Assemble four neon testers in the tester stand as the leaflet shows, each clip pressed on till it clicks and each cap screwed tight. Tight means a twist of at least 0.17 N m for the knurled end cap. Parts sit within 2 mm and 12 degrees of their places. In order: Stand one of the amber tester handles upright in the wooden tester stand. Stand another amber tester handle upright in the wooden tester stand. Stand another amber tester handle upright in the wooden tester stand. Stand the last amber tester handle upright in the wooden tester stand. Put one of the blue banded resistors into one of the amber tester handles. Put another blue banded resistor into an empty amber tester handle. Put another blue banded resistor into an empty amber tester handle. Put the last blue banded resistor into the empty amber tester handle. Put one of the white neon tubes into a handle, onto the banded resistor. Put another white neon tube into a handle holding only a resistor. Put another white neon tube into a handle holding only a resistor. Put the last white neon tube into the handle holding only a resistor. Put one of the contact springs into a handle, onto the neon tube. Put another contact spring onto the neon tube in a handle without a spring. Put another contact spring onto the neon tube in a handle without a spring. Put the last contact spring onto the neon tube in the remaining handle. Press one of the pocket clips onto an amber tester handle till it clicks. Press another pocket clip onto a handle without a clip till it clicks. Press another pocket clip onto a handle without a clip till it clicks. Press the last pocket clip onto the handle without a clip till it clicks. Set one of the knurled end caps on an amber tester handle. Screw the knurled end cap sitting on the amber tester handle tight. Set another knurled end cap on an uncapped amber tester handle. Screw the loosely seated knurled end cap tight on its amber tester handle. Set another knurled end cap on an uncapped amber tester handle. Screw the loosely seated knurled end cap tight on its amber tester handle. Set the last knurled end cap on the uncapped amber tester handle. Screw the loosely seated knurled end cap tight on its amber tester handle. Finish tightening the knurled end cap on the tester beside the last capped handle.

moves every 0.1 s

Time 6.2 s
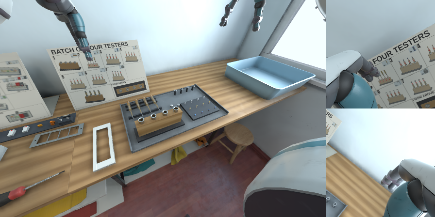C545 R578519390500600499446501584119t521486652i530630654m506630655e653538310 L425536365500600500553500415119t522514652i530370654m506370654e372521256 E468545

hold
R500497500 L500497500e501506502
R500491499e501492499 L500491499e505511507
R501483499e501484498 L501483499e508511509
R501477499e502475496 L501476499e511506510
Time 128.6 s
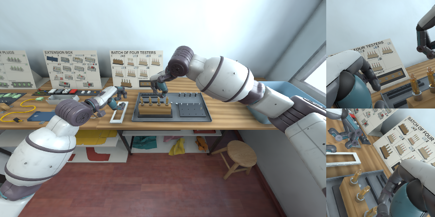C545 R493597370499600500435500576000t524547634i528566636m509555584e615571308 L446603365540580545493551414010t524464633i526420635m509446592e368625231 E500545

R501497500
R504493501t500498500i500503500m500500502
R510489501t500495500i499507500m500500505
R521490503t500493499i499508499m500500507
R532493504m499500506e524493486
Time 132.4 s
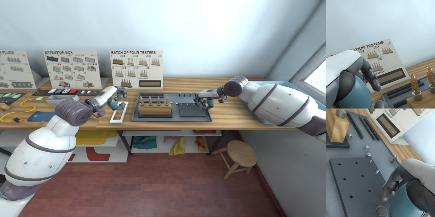C545 R563629378499600500435499576001t524543633i527574635m508554593e652574269 L446603365540580545493551414010t524464633i526420635m509446592e368625231 E500545

Rt500505500
Rt500504500i501495500
Rt500503500i501495500
Rt500503500i501495500
Rt500504500
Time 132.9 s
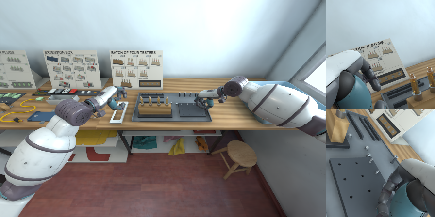C545 R563629378499600500435499576000t524548634i528567636m508554593e652574269 L446603365540580545493551414010t524464633i526420635m509446592e368625231 E500545

Rt500500499i500499500
Rt500502498i500498498m500500498
R500499500i500497498m500499496
R500498500
R500496500t501503499m500500496
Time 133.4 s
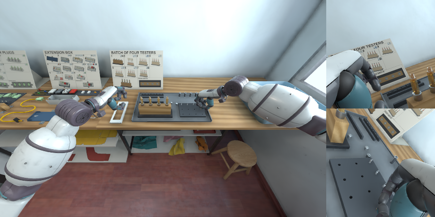C545 R563629378499600500435499576000t524548633i528567635m508553589e652573269 L446603365540580545493551414010t524464633i526420635m509446592e368625231 E500545

R500492500m500500496e502494501
R500484500m500500496e502491502
R497474500e501491503
R490464499m500501498e499489507
R479460497
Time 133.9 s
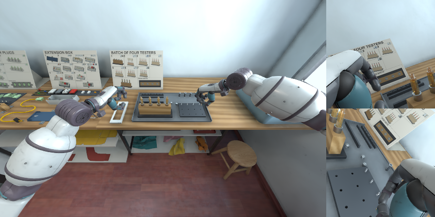C545 R561617377499600500435499576000t524548633i528567635m509554584e652570270 L446603365540580545493551414010t524464633i526420635m509446592e368625232 E500545

R466462496
R456466496
R453468496
R452468496e479494530
R452468496e478492531
